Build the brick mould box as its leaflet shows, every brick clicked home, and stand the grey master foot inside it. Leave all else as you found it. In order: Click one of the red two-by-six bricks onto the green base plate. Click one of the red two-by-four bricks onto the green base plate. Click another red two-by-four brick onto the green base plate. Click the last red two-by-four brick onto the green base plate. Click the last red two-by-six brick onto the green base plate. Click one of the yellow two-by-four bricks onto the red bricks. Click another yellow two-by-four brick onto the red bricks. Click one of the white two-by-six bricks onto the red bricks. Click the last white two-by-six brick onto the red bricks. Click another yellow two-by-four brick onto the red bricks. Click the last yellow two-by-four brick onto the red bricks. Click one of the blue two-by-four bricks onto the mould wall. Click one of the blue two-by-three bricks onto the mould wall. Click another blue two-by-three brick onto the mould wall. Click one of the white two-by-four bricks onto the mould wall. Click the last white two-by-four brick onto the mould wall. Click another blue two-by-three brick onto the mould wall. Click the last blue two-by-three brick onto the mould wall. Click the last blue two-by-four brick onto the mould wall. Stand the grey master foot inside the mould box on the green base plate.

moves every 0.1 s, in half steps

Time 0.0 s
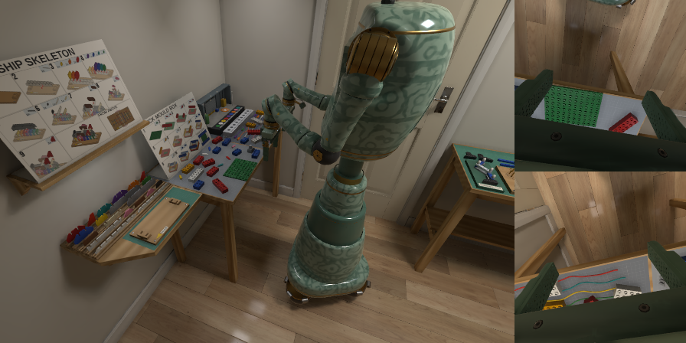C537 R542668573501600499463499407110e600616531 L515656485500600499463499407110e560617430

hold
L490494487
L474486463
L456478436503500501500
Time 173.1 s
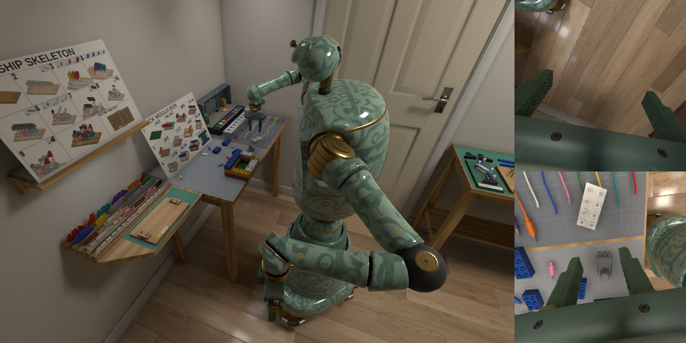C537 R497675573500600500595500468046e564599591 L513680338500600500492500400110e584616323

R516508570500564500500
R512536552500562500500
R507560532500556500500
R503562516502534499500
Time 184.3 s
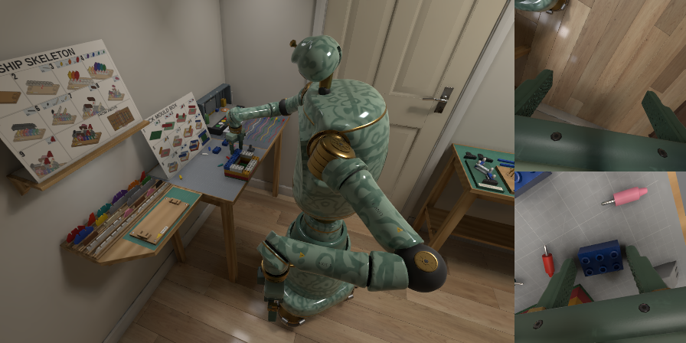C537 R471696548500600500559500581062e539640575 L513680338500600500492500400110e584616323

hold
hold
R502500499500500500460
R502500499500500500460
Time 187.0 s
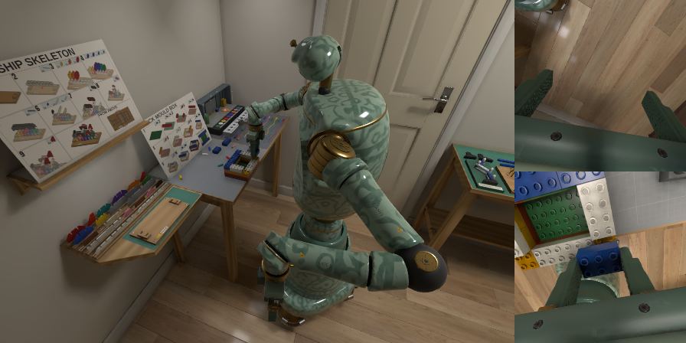C537 R498677519500600500534500594047e538633579 L513680338500600500492500400110e584615323

hold
hold
R501506502
R502516504501500502500
R499524503
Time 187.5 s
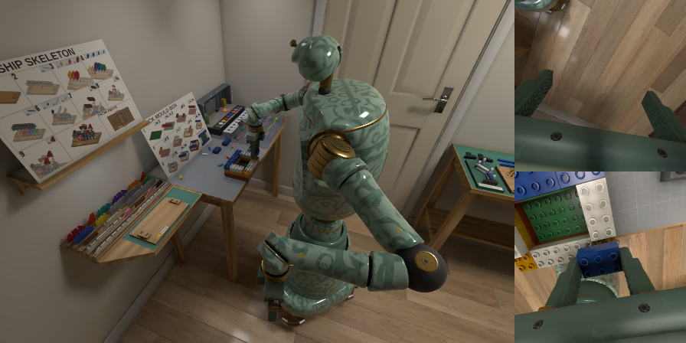C537 R498679520500600500534500594047e539634579 L513680338500600500492500400110e584615323

R498530501
R498524501
R498516501
R498508501
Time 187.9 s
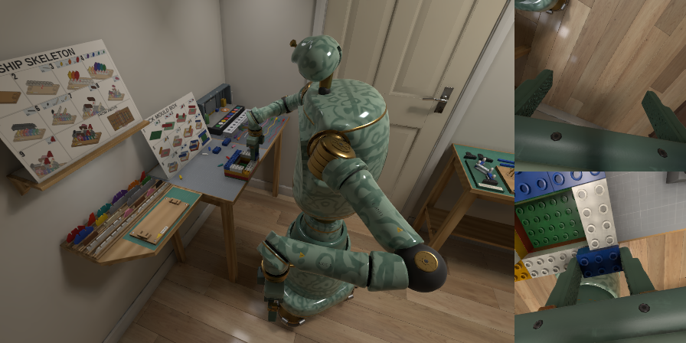C537 R497684520500600500534500594047e540637578 L513680338500600500492500400110e584615323

R500506500
R500510500
R500516500
R500520500
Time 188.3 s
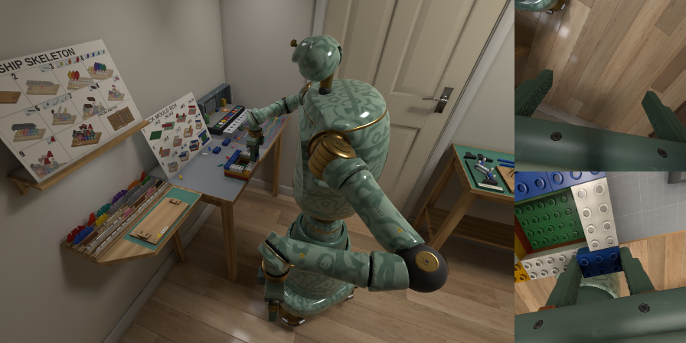C537 R497685520500600500534500594047e541638577 L514680338500600500492500400110e584615323

R500522500
hold
R500518500
R500508500
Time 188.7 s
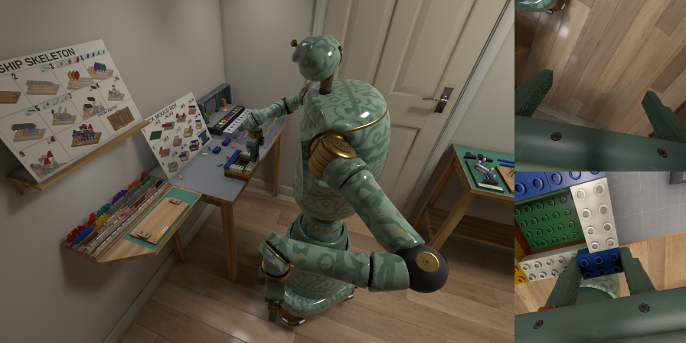C537 R497686520499600501534500594047e541638577 L514681338500600500492500400110e584615323

R500498500
R500496500
hold
hold
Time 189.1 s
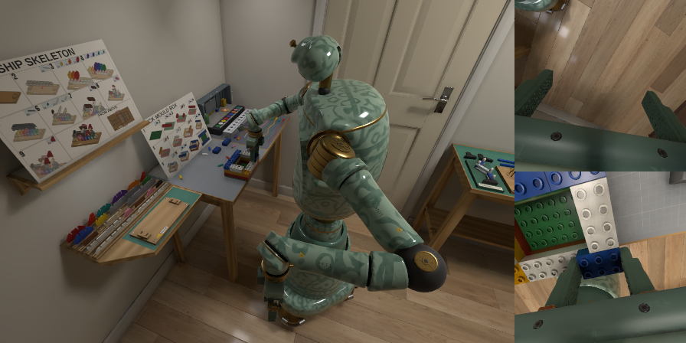C537 R497686520500600500534500594047e541638577 L513680338500600500492500400110e584616323

R502498499498500501510
hold
R501498502500500500500
hold
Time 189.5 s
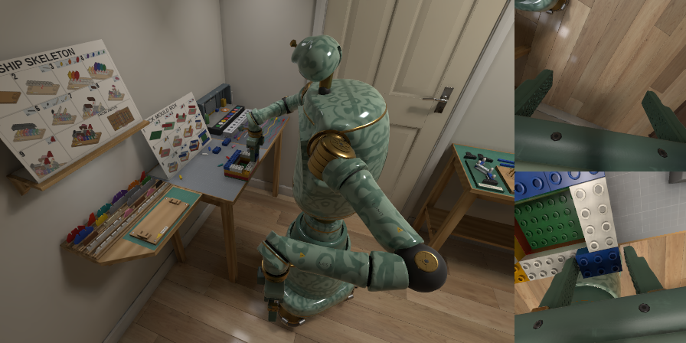C537 R497685520500600500534500594057e541637578 L513680338500600500492500400110e584615323

hold
R496482502
R491458504500500500505
R464450522
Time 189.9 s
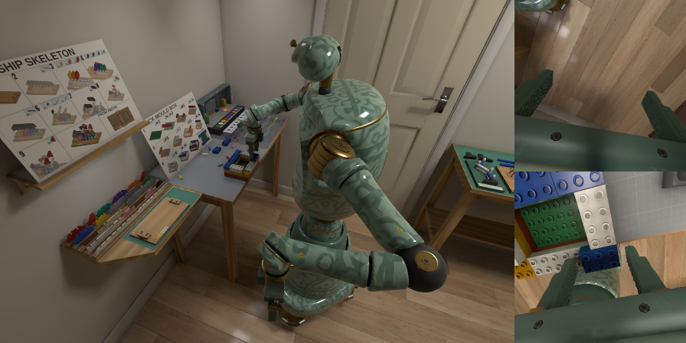C537 R495680521500600500534500594062e539635578 L513680338500600500492500400110e584615323

R429454546500502500500e474480502
R405470560
R396488564500502500500
R390496567
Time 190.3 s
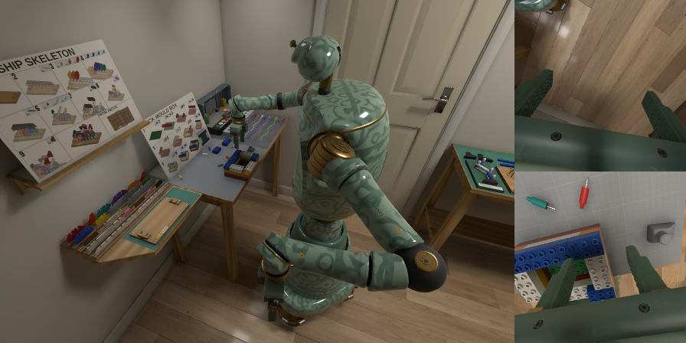C537 R474674534501600500535500594062e533632577 L513680338500600500492500400110e584616323

R389498570501502502500
R393502568501504502500
R393504568e441512453
R405526560502502504500
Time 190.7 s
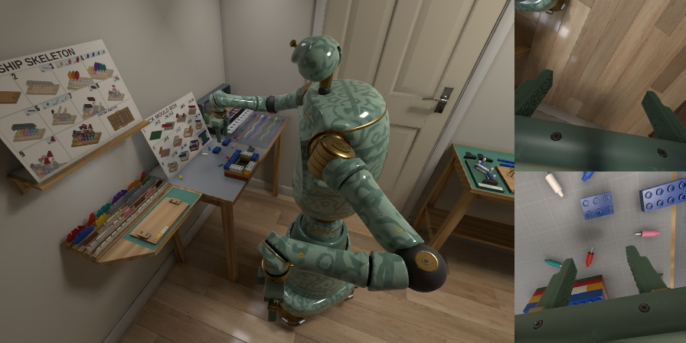C537 R453675547501600499537500593062e521634569 L513680338500600500492500400110e584616323

R428560544502502504500
R458568527
R484556512
R497534504
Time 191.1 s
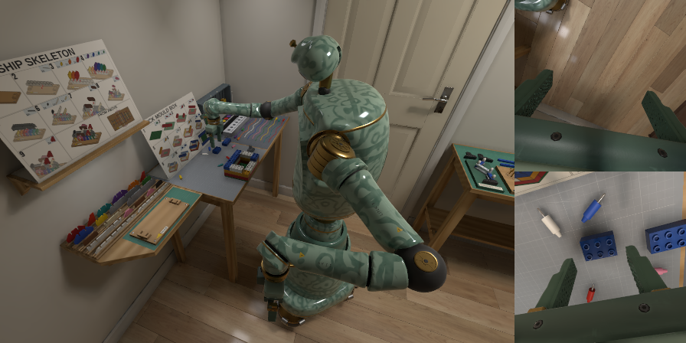C537 R443688554501600499538501593062e515638561 L513680338500600500492500400110e584616323

R500514500503500501500
hold
hold
R499508498
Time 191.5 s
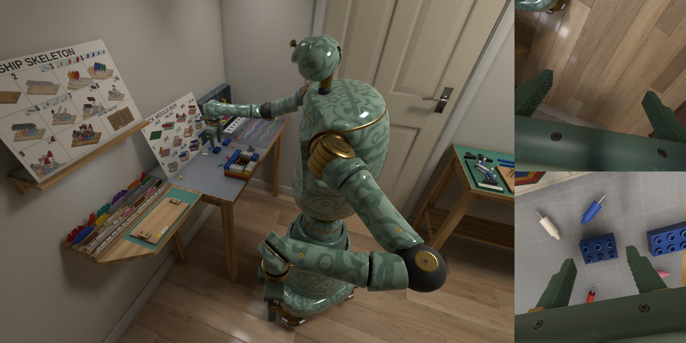C537 R443689554500600500537500593062e515639560 L513680338500600500492500400110e584616323

R498518496
R498528496
R499534498
R500528500
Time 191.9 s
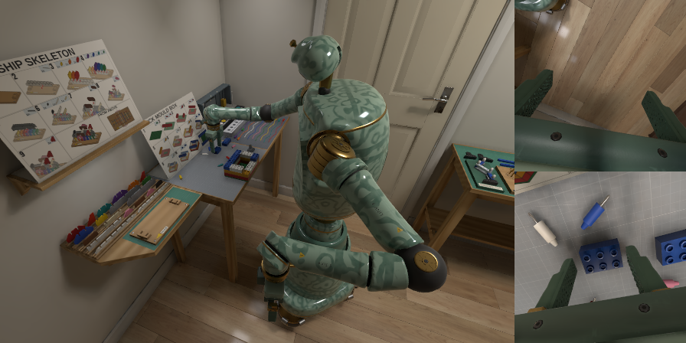C537 R442695553500600500537500593062e514641558 L513680338500600500492500400110e584616323

R500516500
R500506500
hold
hold
R502500499500500500460
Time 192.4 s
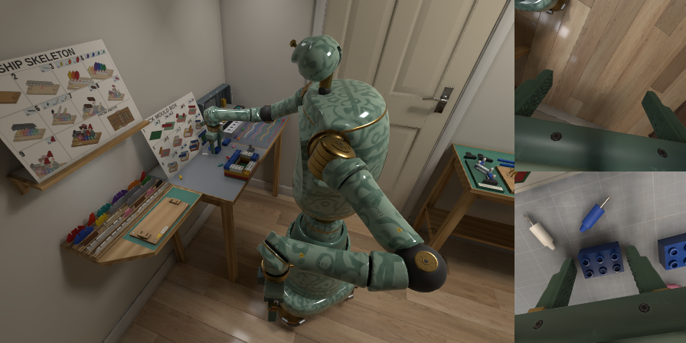C537 R442697553500600500537500593062e515642558 L513680338500600500492500400110e584616323

R502500499500500500460
R500498500500500500460
R500498500500500500490
R500498500500500500490
R500500500500500500490
hold
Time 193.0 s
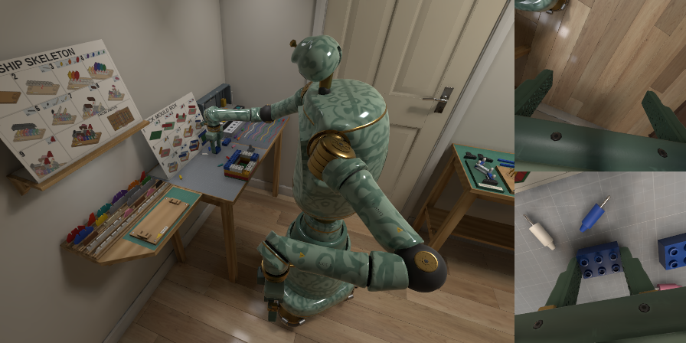C537 R442697553500600500537500593047e514642558 L513680338500600500492500400110e584616323

hold
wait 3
R504474498
R506446495
R517420480
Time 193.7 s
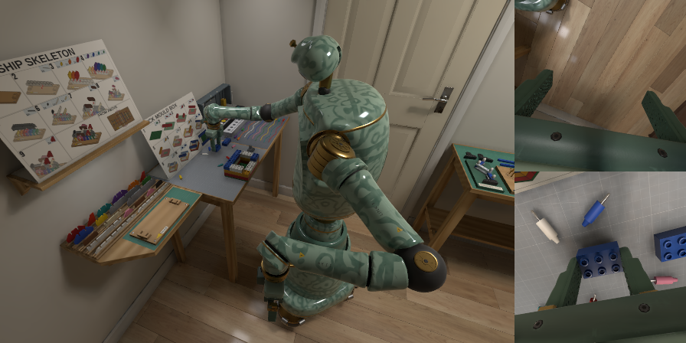C537 R443691552500600500538500593047e515640559 L513680338500600500492500400110e584616323

R532410460
R550424438499498498500
R562450418
R572474407499498498500
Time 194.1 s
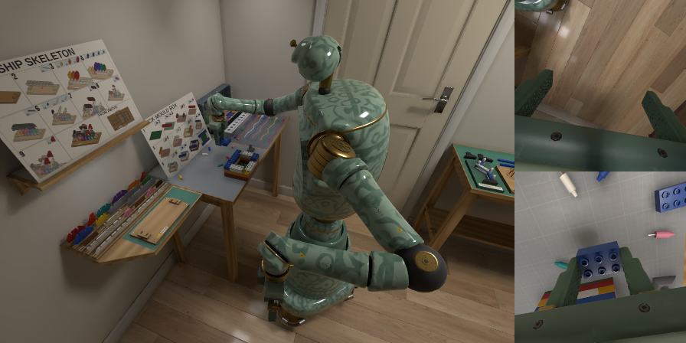C537 R452675540499600501537500593047e518636566 L513680338500600500492500400110e584616323

R577492402
R576500400498498496500
R576502400
R576502400497498499500
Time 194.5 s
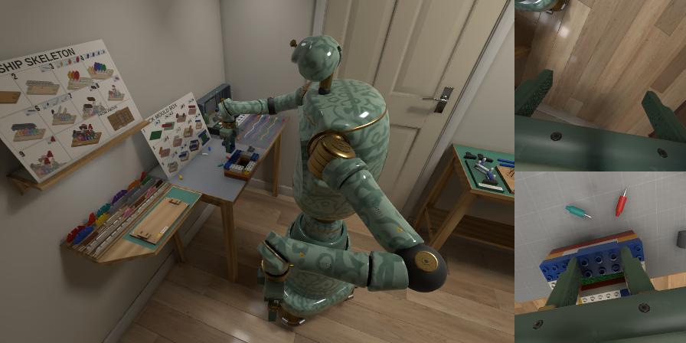C537 R469674518499600501536499593047e520635568 L513680338500600500492500400110e584615323

R576502400497498499500e480510478
R571504405499498498500e474512470
R565508415e472512465
R549512436499498498500
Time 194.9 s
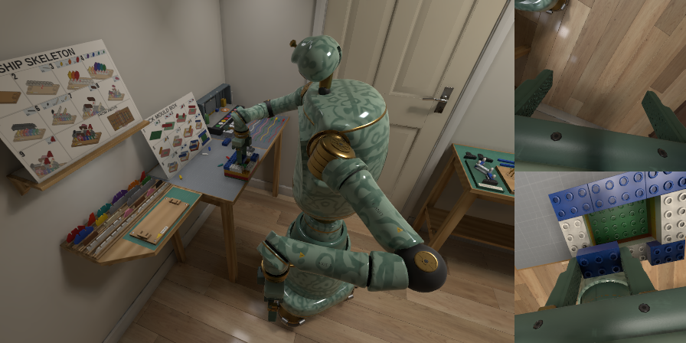C537 R484675498499600501534500594047e515637562 L513680338500600500492500400110e584616323

R530514461
R514510482
hold
hold
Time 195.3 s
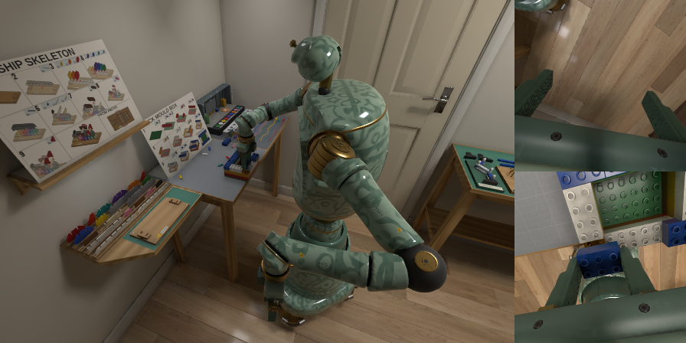C537 R488677493500600500534500594047e513639559 L513680338500600500492500400110e584616323

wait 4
R501500502
hold
R500500500
hold
R502502499
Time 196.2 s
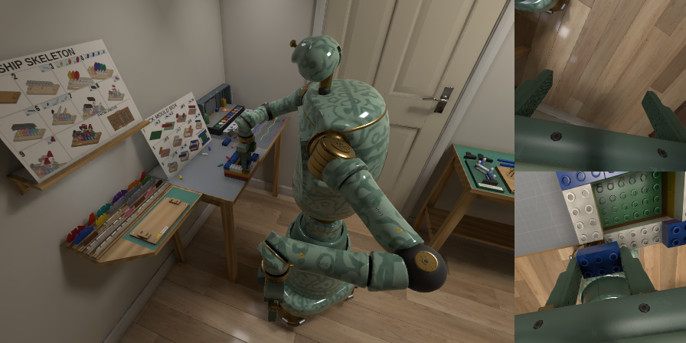C537 R488677493500600500534500594047e514639559 L513680338500600500492500400110e584616323

R502508499
R502514499
R500524500
R498530501
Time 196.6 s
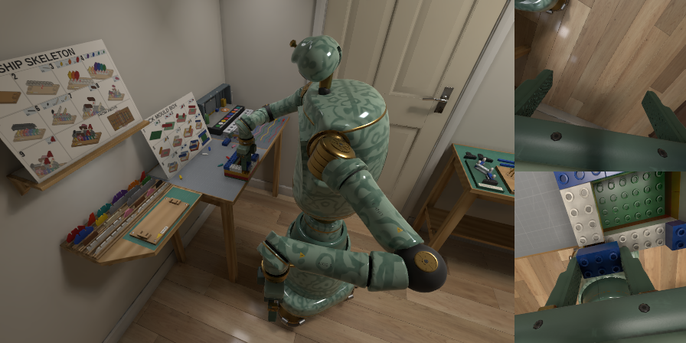C537 R488681493500600500534500594047e515642559 L513680338500600500492500400110e584616323

R499524503
R499514503498500501500
R500508500
R500506500
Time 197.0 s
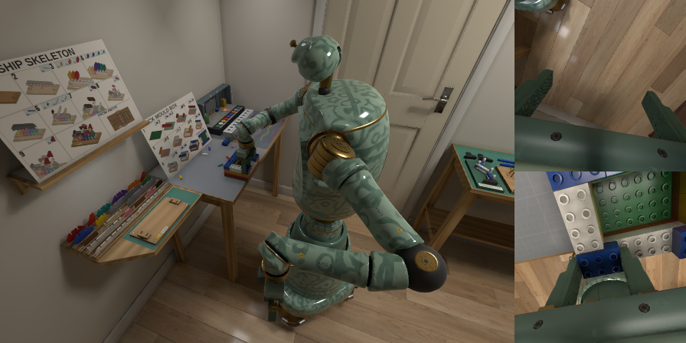C537 R488685493500600499534501594047e518645558 L513680338500600500492500400110e584616323

R500512500
R500518500
R500522500
R500522500
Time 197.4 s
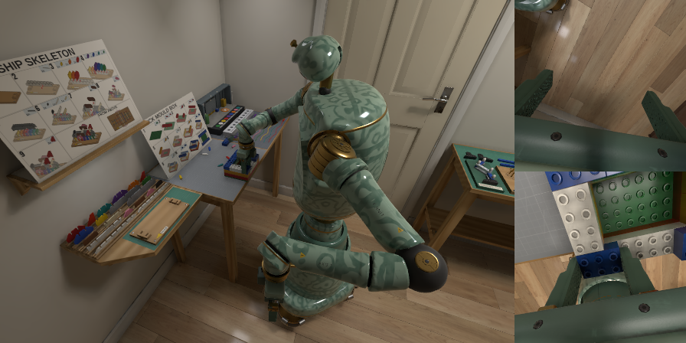C537 R488685493500600500534501594047e518645558 L514680338500600500492500400110e584616323

R500524500
R500520500
R502508499
R502498499
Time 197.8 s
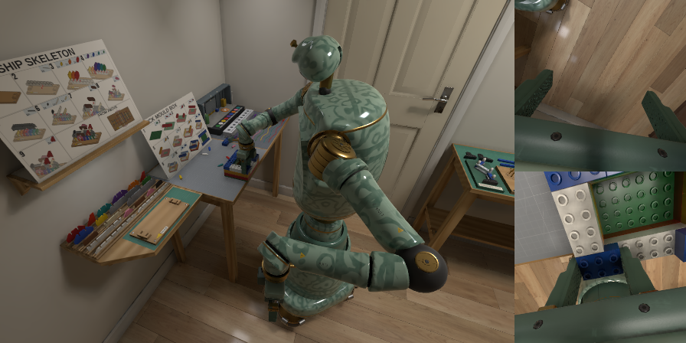C537 R488686493500600500534500594047e518646558 L514681338500600500492500400110e584616323

R502496499e501502497
hold
hold
hold
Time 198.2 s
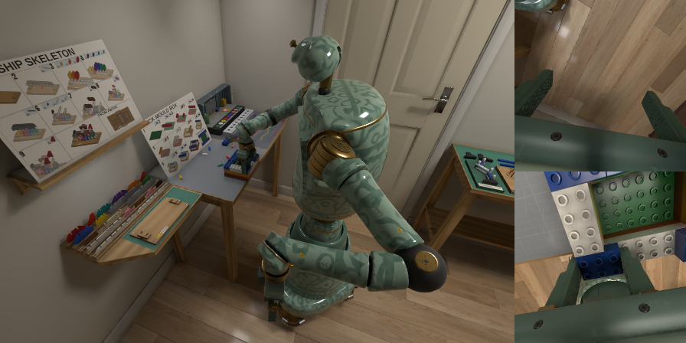C537 R488686493500600499534501594047e519646558 L513680338500600500492500400110e584616323

R500498500500500500510
hold
hold
hold
R501496502
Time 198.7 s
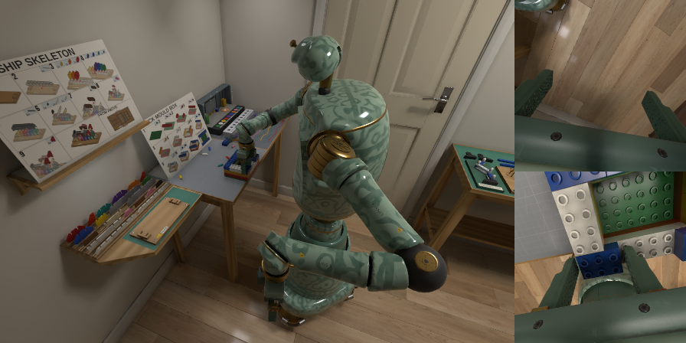C537 R488686493500600499534501594057e519646558 L513680338500600500492500400110e584616323

R501472502
R497448508502504499489
R481448547502520499500
R465462588500538500500e527460556
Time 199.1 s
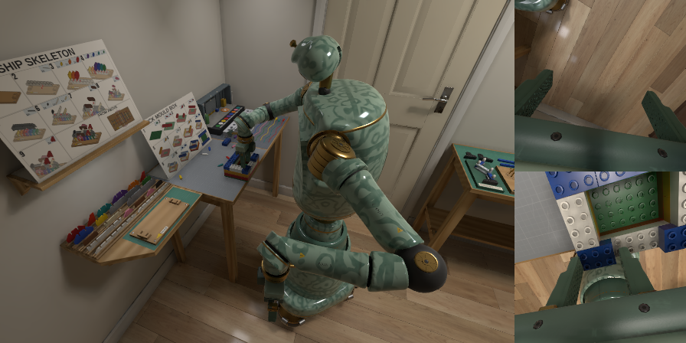C537 R486677498500600500540500592046e516638562 L513681338500600500492500400110e584616323

R457478612500550500500
R455494618500556500500
R452498619500562500500
R453500617500564500500
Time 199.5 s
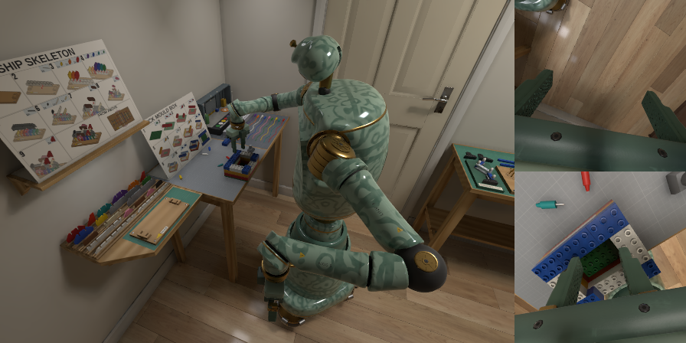C537 R476675523500600499574500567046e526631574 L513680338500600500492500400110e584616323

R454500616501566502500
R455498613501566502500e522486518
R454498616501566502500
R454500616502564499500
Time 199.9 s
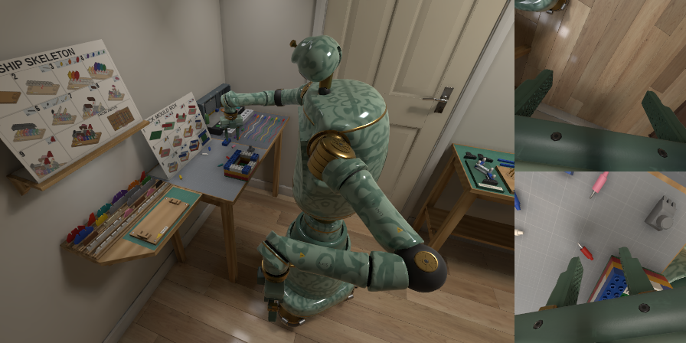C537 R467675545500600499596500529046e531627579 L513680338500600500492500400110e584616323

R453500619502562499500
R453504614501558502500
R464534589501550502500
R474562562503542501500
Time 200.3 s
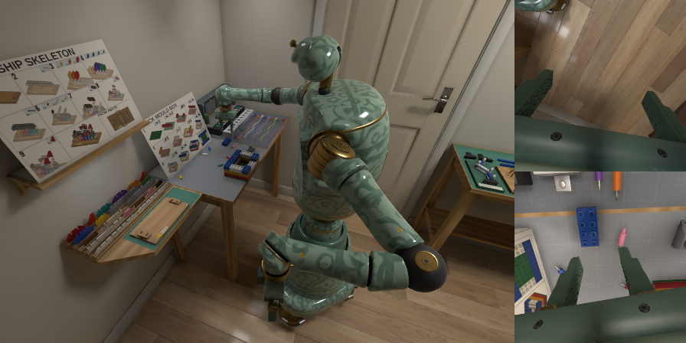C537 R456678572500600499598499479046e528626578 L513680338500600500492500400110e584616323

R486566531503524501500
R495552507501508502500
R499528498
R501508497503500501500
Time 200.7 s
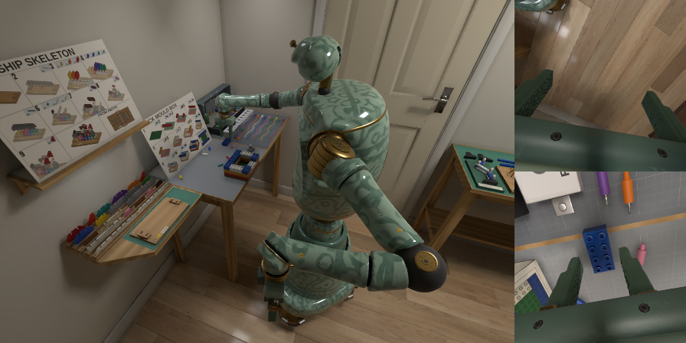C537 R454689577500600499595500467046e527630575 L513680338500600500492500400110e584616323

hold
hold
hold
hold
R500508500
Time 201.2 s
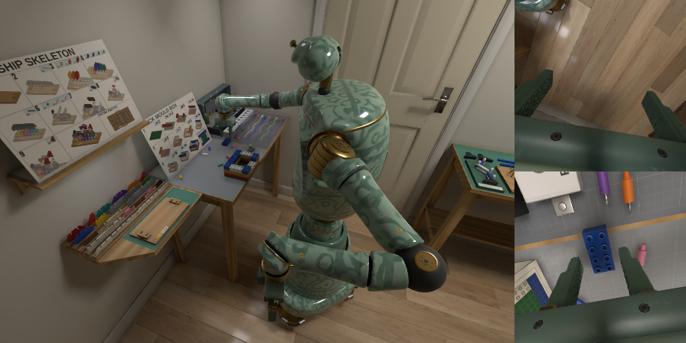C537 R454689577500600500595500467046e527630575 L513680338500600500492500400110e584616323

R500518500
R499528498
R499532498
R500526500
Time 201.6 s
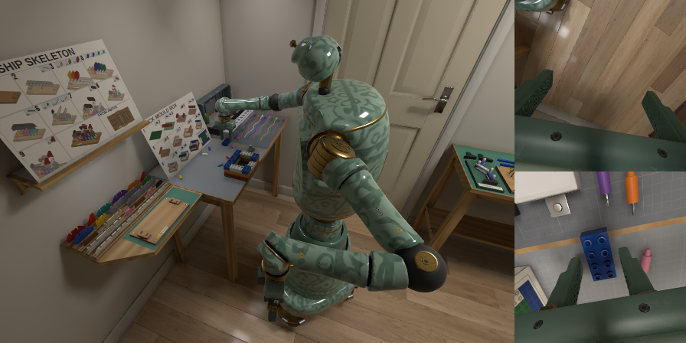C537 R454695576500600500595500467046e526633574 L513680338500600500492500400110e584616323

R498516501
R500508500
hold
hold
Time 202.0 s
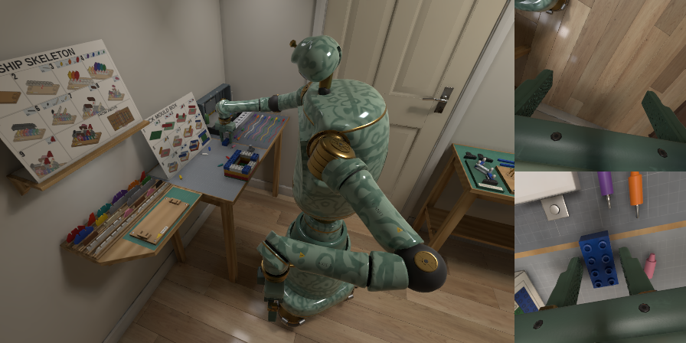C537 R454697576500600500595500467046e526634573 L513680338500600500492500400110e584616323

R500498500500500500460
R500500500500500500460
R500500500500500500466
hold
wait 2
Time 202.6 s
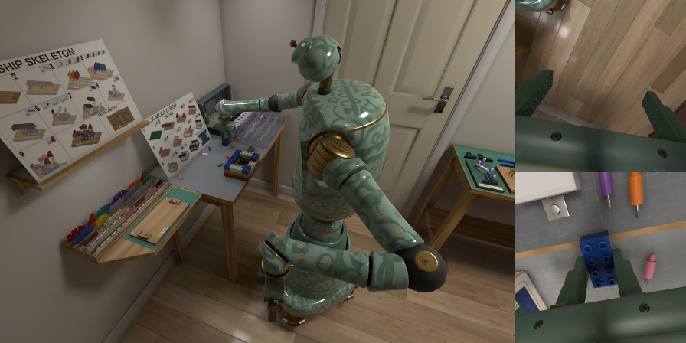C537 R454697576500600500595500467031e526634573 L513680338500600500492500400110e584616323

R503474496
R505444491
R515418475
R527406451
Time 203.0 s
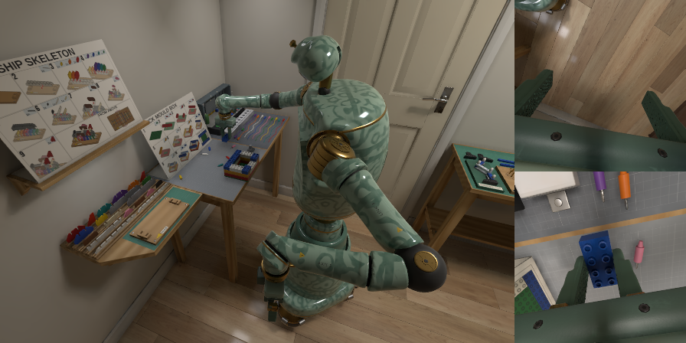C537 R455686574499600501595501467031e528630576 L513680338500600500492500400110e584616323

R544422425
R554450405
R559478393
R561494388
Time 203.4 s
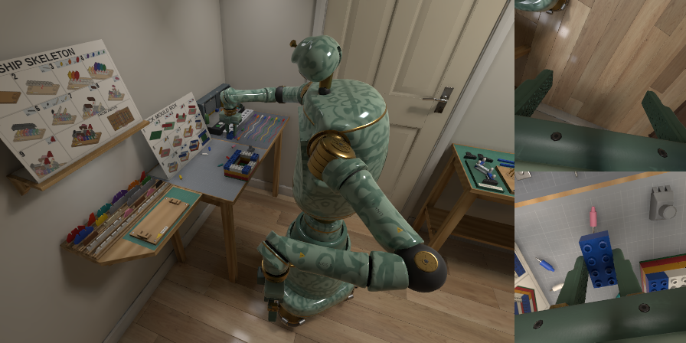C537 R466674554499600501595501467031e534624581 L513680338500600500492500400110e584616323

R563500387
R564502386497502499500
R563502387
R562502385
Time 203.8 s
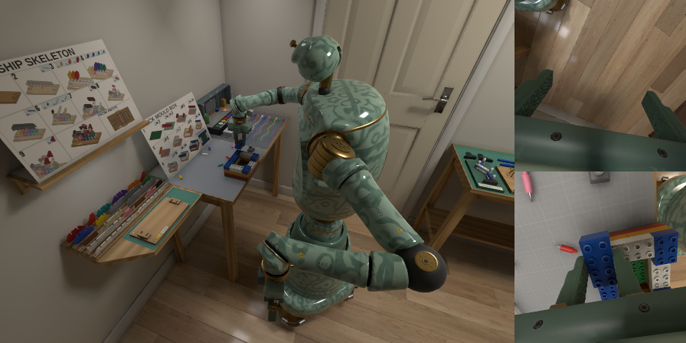C537 R480674530499600501594501466031e532625580 L513680338500600500492500400110e584616323

R558504391e461526470
R554508400e458528465
R542512426e469524468
R526514454
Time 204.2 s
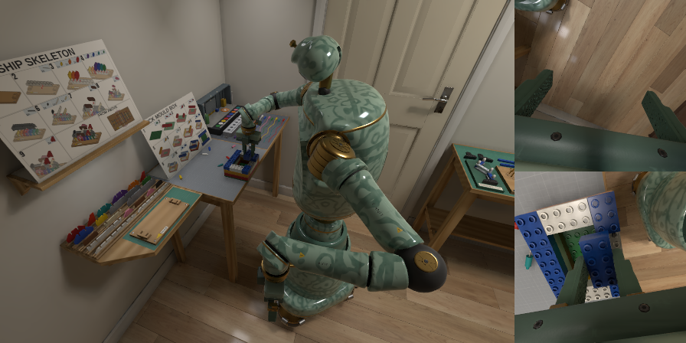C537 R491676509499600501594501466031e524631573 L513680338500600500492500400110e584616323

R512510479
hold
hold
hold
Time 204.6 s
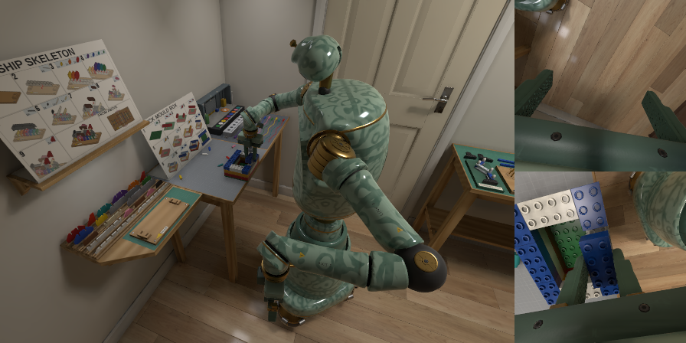C537 R492677507500600500594500467031e523632572 L513680338500600500492500400110e584615323

R503506501513500494500
R504512503523500489500
R501512502518500491500
R500512500
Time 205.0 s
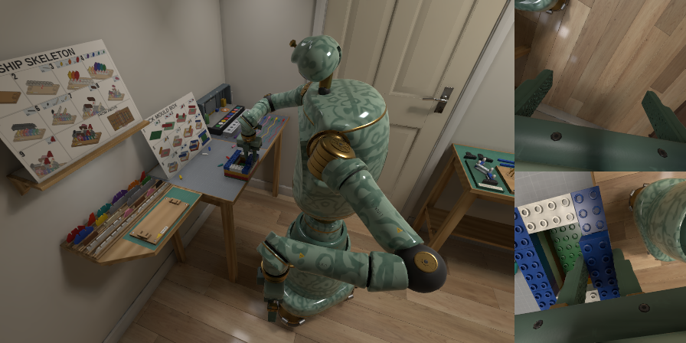C537 R493680507505599512594499467031e517631568 L513681338500600500492500400110e584615323

R502508499
R500504496498500501500
R498502496493500504500
R499502498489500505500
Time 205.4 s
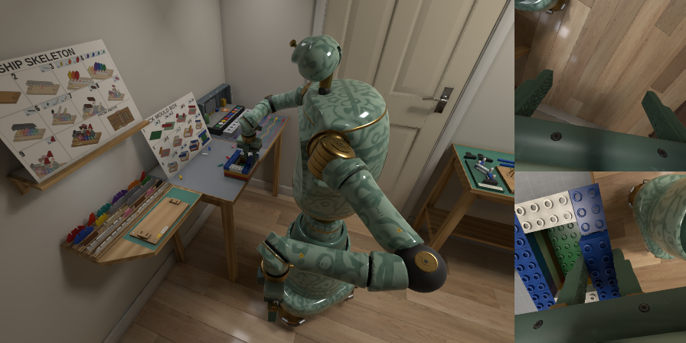C537 R492681506504600508594499466031e518632568 L513680338500600500492500400110e584615323

R501502502487500506500
R501504502487500506500
R501510502
R501512502496500502500
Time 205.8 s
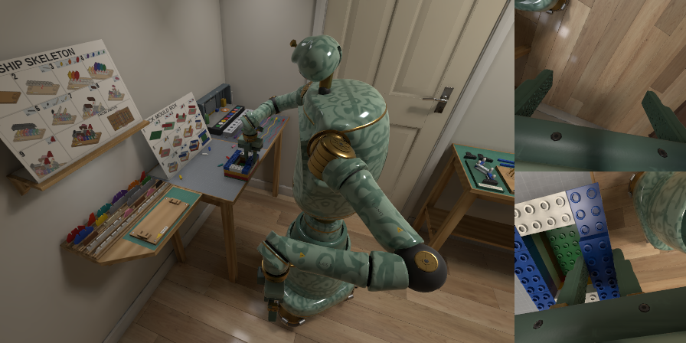C537 R493683507501600501594500466031e524635571 L513680338500600500492500400110e584615323

R501512502
R501512502
R500508500
R500508500
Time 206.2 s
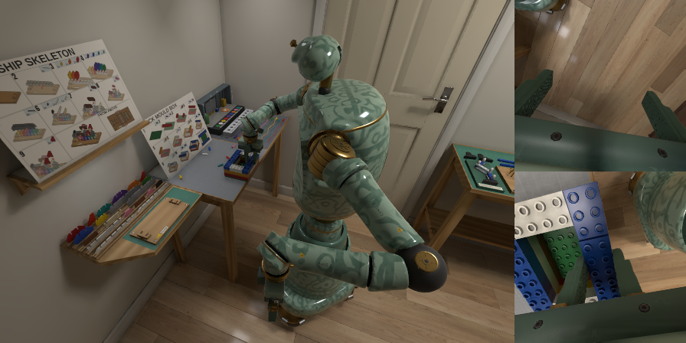C537 R493685507501600501594500467031e525636571 L514680338500600500492500400110e584615323

R500510500
R500518500
R500524500e511520495
R500526500
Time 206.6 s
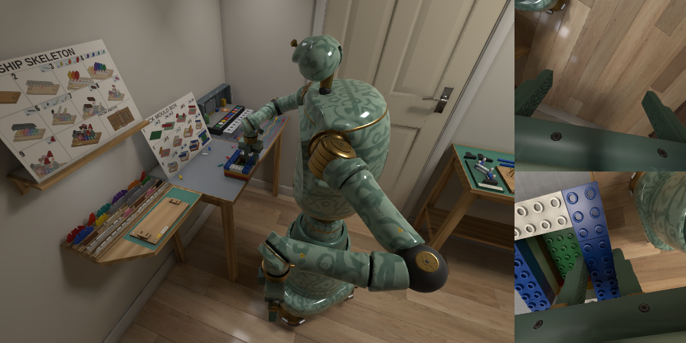C537 R493686507500600500594500467031e526637571 L514680338500600500492500400110e584615323

hold
R500518500
R500508500
R500498500
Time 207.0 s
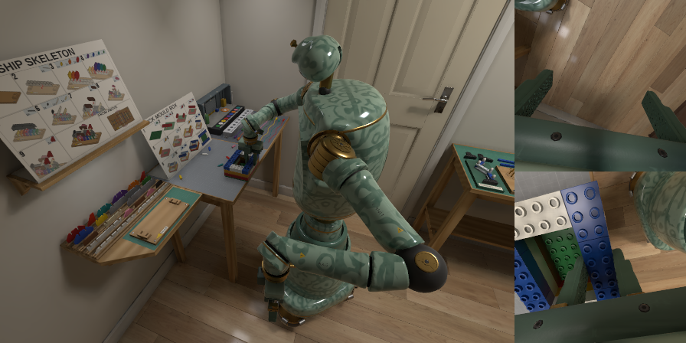C537 R493686507500600500594500466031e526638570 L514680338500600500492500400110e584616323

R500496500
hold
hold
R500498500500500500510
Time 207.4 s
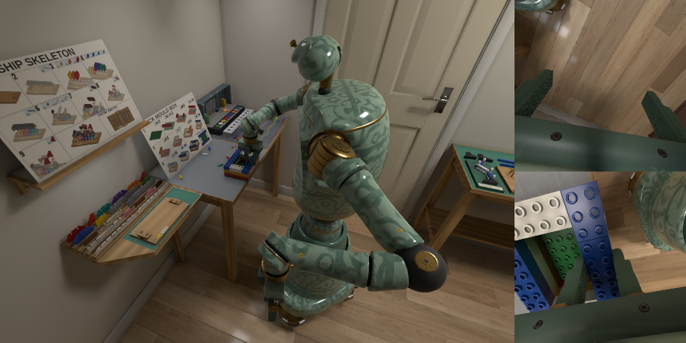C537 R493686507501600500594499466031e526638571 L513680338500600500492500400110e584616323

R500498500
hold
hold
R501486502
R501464502
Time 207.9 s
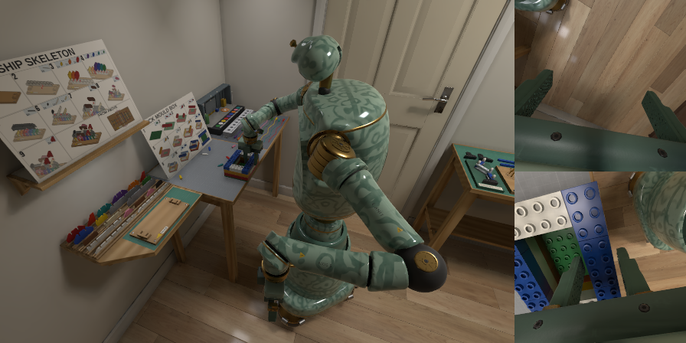C537 R493685507501600500594499466041e526637571 L513680338500600500492500400110e584616323

R500452522499502503495
R498452563499504503500
R498464597500506500500
R498484614499508498500
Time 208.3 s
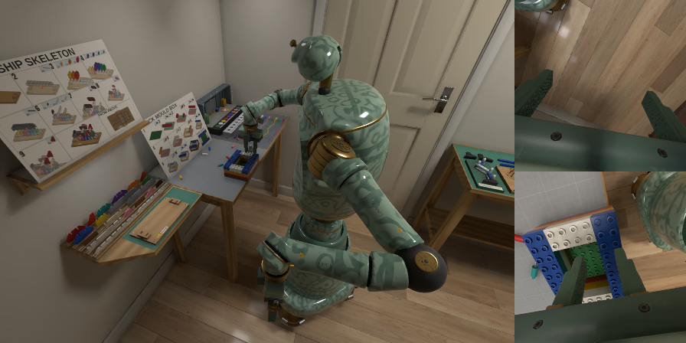C537 R492675519500600500593500464036e532627580 L513680338500600500492500400110e584615323

R496496620500508500500
R495500623502508499500
R498508614502508499500
R497526599500506500500
